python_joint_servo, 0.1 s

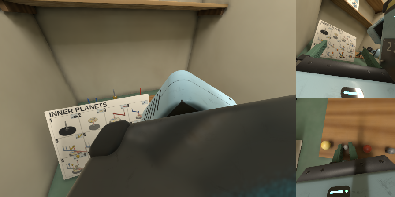R joints -38 -2 69 129 -124 52 -3, 47 -611 30, 44 -47 -77, -72 -70 1, 19. L joints 3 -2 -11 132 -85 70 -63, 290 -2 181, 15 -94 29, -98 -10 18, 110. Torso joints 427. Base. Head -80 37. Camera 119 -86 551, 14 -79 -60, -98 -18 0
right.servo_j([-0.661, -0.033, 1.200, 2.258, -2.164, 0.908, -0.045])
right.gripper.move(0.019)
left.servo_j([0.047, -0.039, -0.185, 2.298, -1.487, 1.214, -1.107])
left.gripper.move(0.110)
torso.move(0.427)
base.move(0.000, 0.000, 0.000)
head.move(-1.390, 0.637)

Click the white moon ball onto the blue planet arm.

right.gripper.move(0.000)
